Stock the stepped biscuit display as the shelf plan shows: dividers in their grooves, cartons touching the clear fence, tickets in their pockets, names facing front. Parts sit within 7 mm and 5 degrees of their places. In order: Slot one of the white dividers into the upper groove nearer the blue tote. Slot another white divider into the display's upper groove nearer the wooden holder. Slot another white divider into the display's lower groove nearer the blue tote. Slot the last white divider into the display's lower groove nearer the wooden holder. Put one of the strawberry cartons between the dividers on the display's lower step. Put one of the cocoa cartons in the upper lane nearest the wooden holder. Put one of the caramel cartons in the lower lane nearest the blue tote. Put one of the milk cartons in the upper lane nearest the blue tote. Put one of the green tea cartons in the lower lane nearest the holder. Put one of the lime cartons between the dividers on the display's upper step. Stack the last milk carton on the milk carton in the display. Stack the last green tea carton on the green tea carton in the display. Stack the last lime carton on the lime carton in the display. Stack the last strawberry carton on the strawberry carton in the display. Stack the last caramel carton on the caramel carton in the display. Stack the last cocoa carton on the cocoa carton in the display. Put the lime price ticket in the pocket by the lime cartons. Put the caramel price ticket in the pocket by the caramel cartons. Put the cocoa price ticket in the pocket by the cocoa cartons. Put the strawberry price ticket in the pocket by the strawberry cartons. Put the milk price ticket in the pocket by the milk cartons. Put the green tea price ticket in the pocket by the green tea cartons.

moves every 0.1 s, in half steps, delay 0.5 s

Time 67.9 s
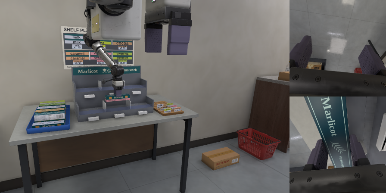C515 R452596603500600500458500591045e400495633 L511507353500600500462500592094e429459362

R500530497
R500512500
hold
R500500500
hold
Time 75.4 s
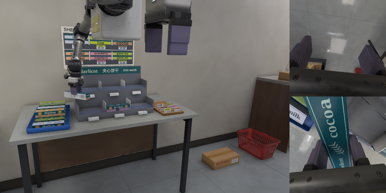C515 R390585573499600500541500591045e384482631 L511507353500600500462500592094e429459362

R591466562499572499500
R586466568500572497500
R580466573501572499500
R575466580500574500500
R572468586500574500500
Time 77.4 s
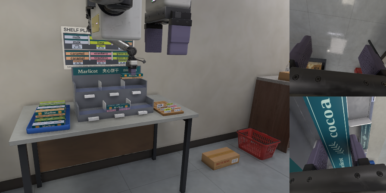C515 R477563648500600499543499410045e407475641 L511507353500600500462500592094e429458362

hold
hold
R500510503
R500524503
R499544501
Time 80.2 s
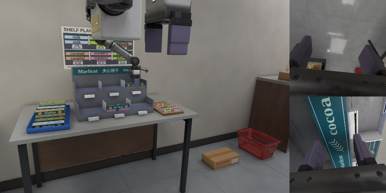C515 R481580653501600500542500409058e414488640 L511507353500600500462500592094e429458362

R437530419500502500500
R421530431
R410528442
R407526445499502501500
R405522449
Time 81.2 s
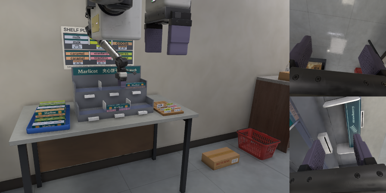C515 R456583617500600500541500409058e403479639 L511507353500600500462500592094e429458362

R404518448500502500500
R404516448
R404512448e476514487
R405510449500502500500e474518484
R404508448
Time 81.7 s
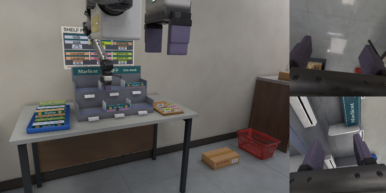C515 R430588604500600500540500408058e397476638 L511507353500600500462500592094e429458362

R405508449
R401506450500502500500
R400506454
R399506457
R398508462499502501500
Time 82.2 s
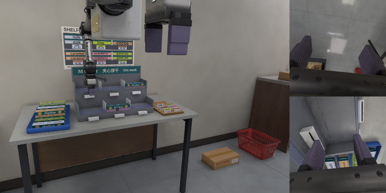C515 R404592590500600500538500408058e392479635 L511508353500600500462500592094e429458362

R396510466
R396510469e461522465
R398516470
R396524471
R414538476
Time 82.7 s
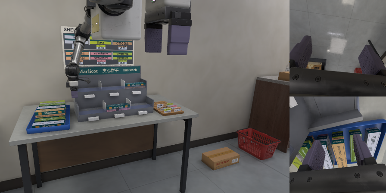C515 R378594578500600500537500407058e385485630 L511507353500600500462500592094e429459362

R440552483
R469556491
R490550498
R499532501
hold
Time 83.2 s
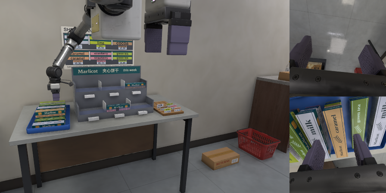C515 R351598570500600500536500407058e375493620 L511508353500600500462500592094e429458362

hold
R501500501
hold
hold
R501516501501502499500
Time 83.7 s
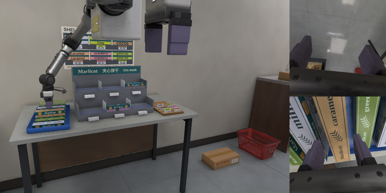C515 R342610567500600500536500407058e372502612 L511507353500600500462500592094e429458362

R501532501
R503538500
R501532499
R500518500
hold
hold
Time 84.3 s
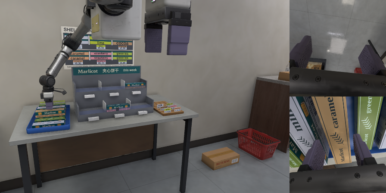C515 R342613568500600500536500407058e372503611 L511508353500600500462500592094e429458362

hold
hold
R500500500500500500481
hold
hold
hold
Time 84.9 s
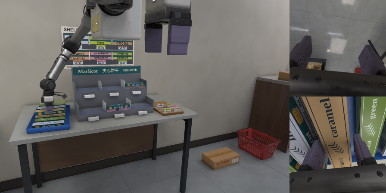C515 R343618568500600500536500407058e372507608 L511507353500600500462500592094e429458362

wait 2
R500498500
R500482500
R501462501
R508440503
R522426506e504446543
R548426510500498500500
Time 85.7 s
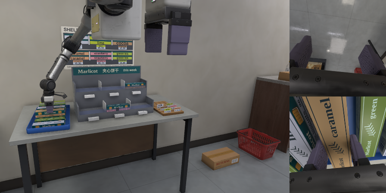C515 R342618568500600500536500407045e372507608 L511507353500600500462500592094e429458362

R570436516
R590454520499496499500
R598470523499496499500
R601486523500496500500
R604496523500496500500
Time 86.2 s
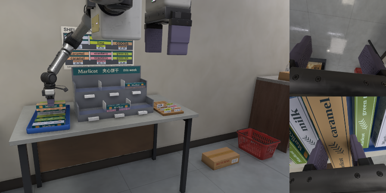C515 R346604568500600500536500407045e373499614 L511507353500600500462500592094e429458362

R605500524
R604500526500498500500
R604500526500496500500
R601500526
R594500524499498499500
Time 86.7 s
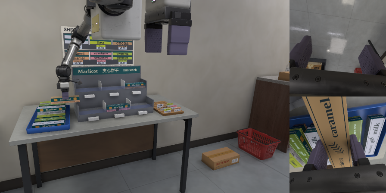C515 R370595574500600500539500408045e381489626 L511507353500600500462500592094e429459362

R581500519
R560500515
R542500510e504502502
R521502505
hold
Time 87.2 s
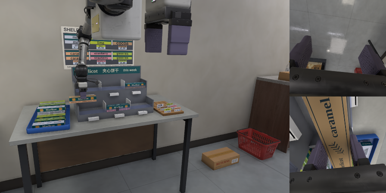C515 R398595580499600500541500409045e389487632 L511507353500600500462500592094e429458362

hold
hold
R499508501
R499522501
R500542500
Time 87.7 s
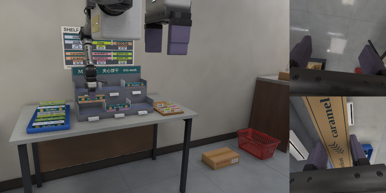C515 R410596583500600500542500409045e392487633 L511507353500600500462500592094e429458362

R500560500
R501570499
R503570497
R502552496
R500530497
R500512500
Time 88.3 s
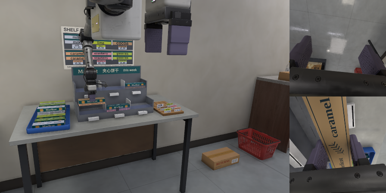C515 R410602583500600500542500409045e392491632 L511508353500600500462500592094e429458362

hold
R500500500
hold
R500500500500500500513
hold
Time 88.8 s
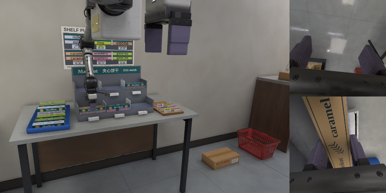C515 R410616582500600500542500409045e393503626 L511507353500600500462500592094e429458362

hold
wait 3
R500496500
R497472500
R490448498
R463440496
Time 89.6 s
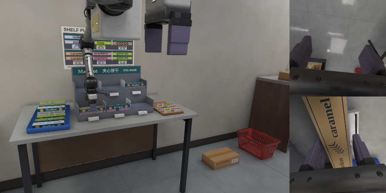C515 R410616582500600500542500409058e393503626 L511507353500600500462500592094e429458362

R435446487500502500500
R409458482e467460500
R396472480500504500500
R387482482500504500500
R387486485500504500500
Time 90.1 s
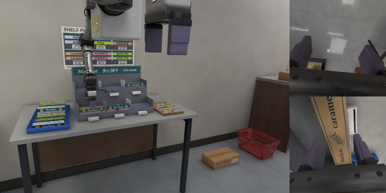C515 R409609582500600500542500409058e392499628 L511507353500600500462500592094e429458362

R387488494500504500500
R387492502500504500500
R387494508500504500500
R386498514501506501500
R389504519
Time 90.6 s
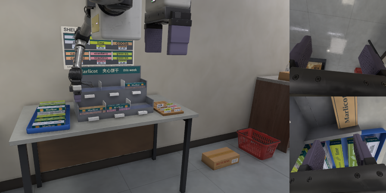C515 R383600578500600500539500408058e385490628 L511507353500600500462500592094e429459362

R395512522500504500500e468508472
R416530519499504501500e471524467
R440548512e476536462
R476552506e487538468
R493542501
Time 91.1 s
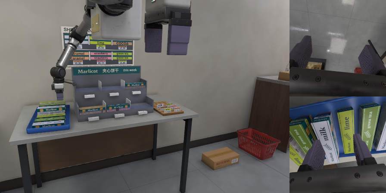C515 R353599580500600500535500406058e379489625 L511507353500600500462500592094e429459362

R501524501
hold
hold
hold
R501516501501500499500
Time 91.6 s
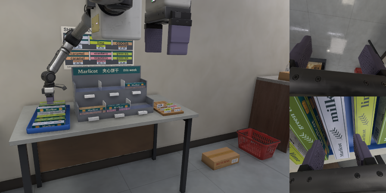C515 R337608584500600500533500406058e372495616 L511507353500600500462500592094e429458362

R503532503
R503538500
R501532501
R499520501
hold
hold
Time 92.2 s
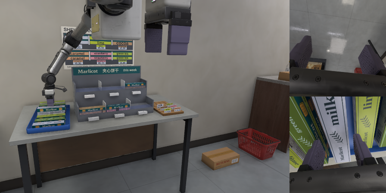C515 R337611584500600500533500406058e372498614 L511508353500600500462500592094e429458362

hold
R500500500500500500481
hold
hold
hold
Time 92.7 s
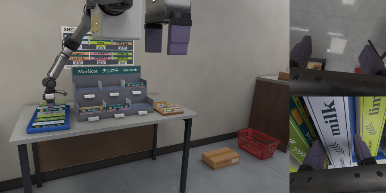C515 R337618584500600500533500406058e372503611 L511507353500600500462500592094e429458362

hold
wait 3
R500490500
R500472500
R501446501
R503422503
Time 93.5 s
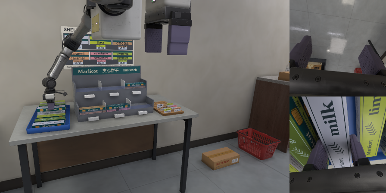C515 R337618584500600500533500406045e372503611 L511507353500600500462500592094e429458362

R505406506
R513398507500498500500
R517394509
R521394513499498499500
R525396515499496499500
R531398518
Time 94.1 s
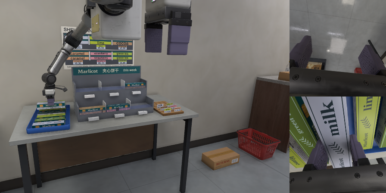C515 R337608584500600501533501406045e373496617 L511507353500600500462500592094e429458362

R540406522500496500500
R556420530500496500500
R574442538499494499500
R588466544
R595486548500496500500e560446523
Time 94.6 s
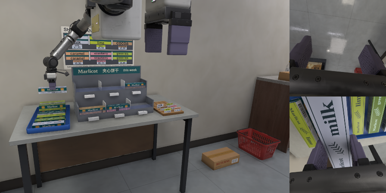C515 R342580587500600500535500406045e381476630 L511508353500600500462500592094e429458362

R596498550500496500500
R595504548
R598506548501498499500
R593506547501498499500
R586506542499498499500
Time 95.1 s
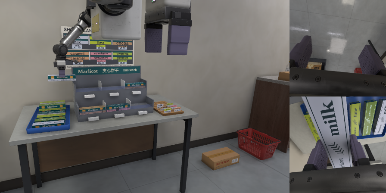C515 R359561595500600500539500408045e396457639 L511507353500600500462500592094e429458362

R568506535
R549504526
R529502514
hold
R501500501
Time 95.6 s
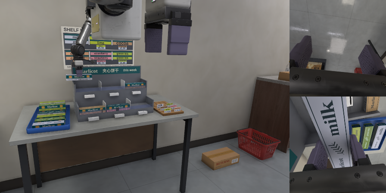C515 R384562608500600501542501409045e408446642 L511507353500600500462500592094e429459362

hold
hold
R500510500
R500524500
R500544500
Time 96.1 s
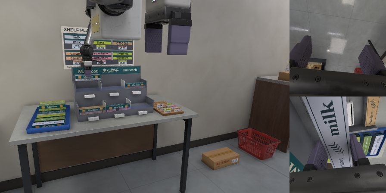C515 R396563614500600500542500409045e412442642 L511507353500600500462500592094e429459362

R500560500
R501570499
R500570497
R500552497
R501530499
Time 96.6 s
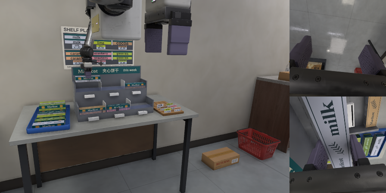C515 R396567614500600500542500409045e410444642 L511507353500600500462500592094e429459362

R501512501
R500504500
hold
hold
R500502500500500500513
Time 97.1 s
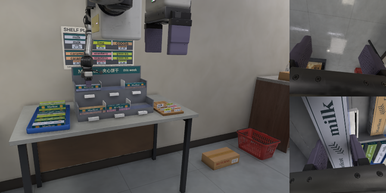C515 R396583613500600500542500409045e400459641 L511507353500600500462500592094e429459362

hold
hold
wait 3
R500500497
hold
R500486500
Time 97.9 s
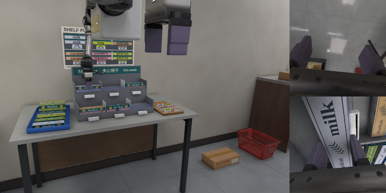C515 R396584613500600500542500409047e399461641 L511508353500600500462500592094e429459362

R499462499
R483446497
R459442492
R434454482500502500500
R413468478
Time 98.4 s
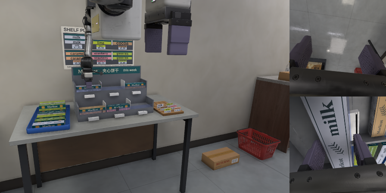C515 R396584613500600500542500409058e399461640 L511507353500600500462500592094e429459362

R402484474500502500500
R396496474500504500500
R397510476
R402526477499504501500
R407542480
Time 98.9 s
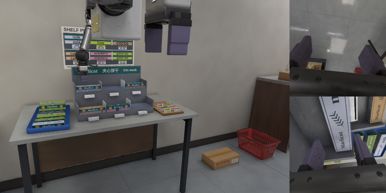C515 R386571611500600500541500409058e404452642 L511508353500600500462500592094e429459362

R413556483501504501500
R417564485501504501500
R423570488500504500500
R430576489
R434582491501502501500e446572446
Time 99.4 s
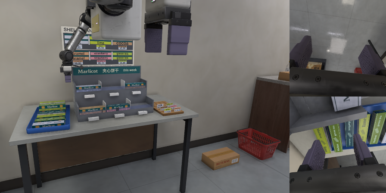C515 R359574605500600500538500408058e395460639 L511507353500600500462500592094e429459362

R448584491501502501500
R462580495
R483570499
R494552503
R499532501
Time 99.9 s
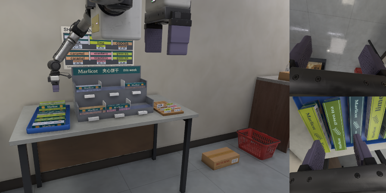C515 R338592601501600500536499407058e381479629 L511507353500600500462500592094e429459362

hold
hold
hold
hold
R501516501
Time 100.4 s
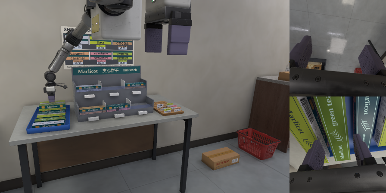C515 R331610600500600500535500406058e373494617 L511507353500600500462500592094e429459362

R501530501
R503536500
R500532500
R500520500
R500508500
hold
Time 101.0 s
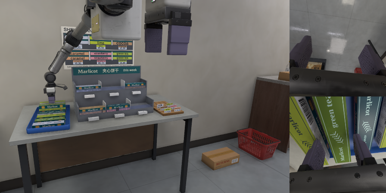C515 R331611601500600500535500406058e373497616 L511508353500600500462500592094e429459362

hold
R500500500500500500481
hold
hold
hold
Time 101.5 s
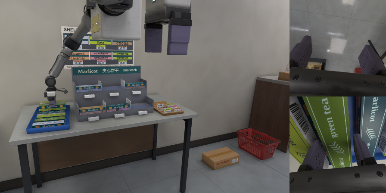C515 R331618600500600500535500406058e372502612 L511507353500600500462500592094e429459362

hold
hold
R500496500
R500480500
R501460499
R507438490
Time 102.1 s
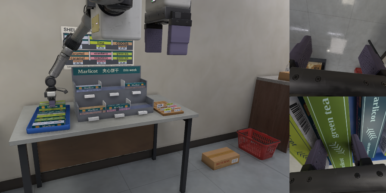C515 R331618601500600500535500406046e372502612 L511507353500600500462500592094e429459362

R516424476
R535428453
R553440434e509454527
R567454423
R574462427
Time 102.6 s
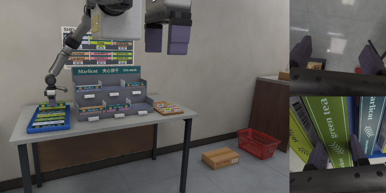C515 R332614600500600500535500406045e373499615 L511507353500600500462500592094e429459362

R587468440499498499500
R596472456
R604476479
R609480499500498500500
R610486518
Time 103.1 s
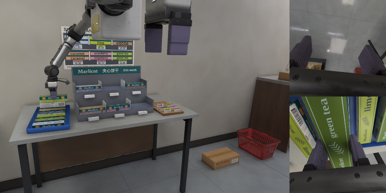C515 R342597587499600500535501406045e375486623 L511507353500600500462500592094e429458362

R610494526499498499500
R608500533500498497500
R606504537
R605504539500498500500
R605504541
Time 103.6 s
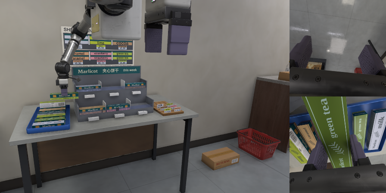C515 R368590578499600500536500407045e382482629 L511507353500600500462500592094e429458362

R606506540500498500500
R605506539
R605506539500498497500
R603506540e511518500
R603506540500498500500
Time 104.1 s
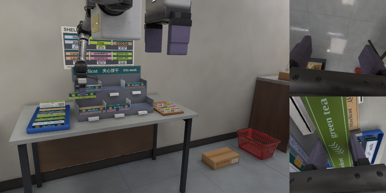C515 R396590586500600500538500407045e389478634 L511507353500600500462500592094e429458362

R603506540
R606504540501498499500
R606504540
R603506540500498500500
R606506540500498500500e537548495
